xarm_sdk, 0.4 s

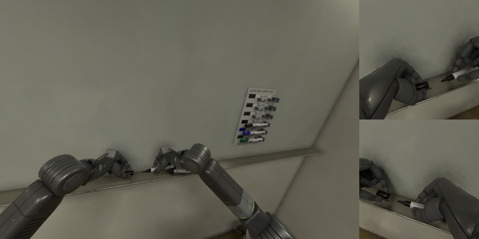R 632 -72 854, 15 53 -84, 99 -2 17, 3, tips 15 33 125, 16 59 126, 6 44 67, -10 42 59, -21 41 54. L 636 35 849, 12 -53 -84, -99 1 -15, 6, tips 15 -31 124, 16 -60 126, 7 -44 66, -10 -42 59, -22 -41 54. Base. Head -17 6. Camera 226 -27 1231, 89 -29 -35, -28 -96 8
right.set_servo_cartesian([631.7, -71.8, 854.4, 168.5, -31.3, 95.1])
right.set_gripper_position(27)
right.move_thumb(15.3, 33.2, 124.7)
right.move_index(16.2, 58.8, 126.0)
right.move_middle(6.3, 43.7, 67.2)
right.move_ring(-9.6, 42.0, 59.1)
right.move_little(-21.4, 40.6, 53.6)
left.set_servo_cartesian([636.5, 35.3, 849.5, -170.0, -31.3, -95.9])
left.set_gripper_position(52)
left.move_thumb(15.5, -31.2, 124.1)
left.move_index(16.0, -60.2, 125.5)
left.move_middle(6.5, -44.0, 66.5)
left.move_ring(-10.4, -41.9, 58.9)
left.move_little(-21.7, -40.7, 53.8)
base.move(0.0, 0.0, 0.0)
head.move(-17.2, 5.8)

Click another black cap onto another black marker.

right.set_servo_cartesian([640.0, -2.1, 835.4, 177.2, -31.8, 90.5])
right.set_gripper_position(0)
right.move_thumb(15.6, 38.9, 123.0)
right.move_index(17.0, 52.4, 124.1)
right.move_middle(6.3, 43.7, 67.3)
right.move_ring(-9.6, 42.2, 59.0)
right.move_little(-20.8, 39.9, 53.3)
left.set_servo_cartesian([642.8, 78.6, 833.8, -177.0, -31.5, -92.3])
left.set_gripper_position(0)
left.move_thumb(15.7, -35.9, 123.0)
left.move_index(16.6, -55.7, 124.3)
left.move_middle(6.4, -44.0, 65.9)
left.move_ring(-10.6, -42.2, 58.7)
left.move_little(-21.2, -40.5, 54.0)
base.move(-0.1, 0.2, 0.0)
